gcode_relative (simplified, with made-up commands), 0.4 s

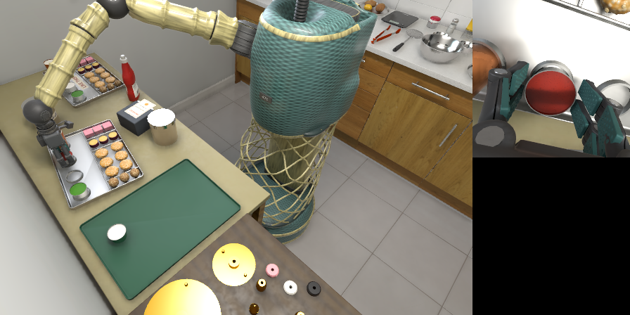R 852 -504 38, 1 0 -100, 22 98 0, 69. Base. Camera 978 536 938, -50 -44 -74, -68 73 2

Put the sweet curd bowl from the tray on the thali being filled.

G91 G1 X1.6 Y19.6 Z31.6
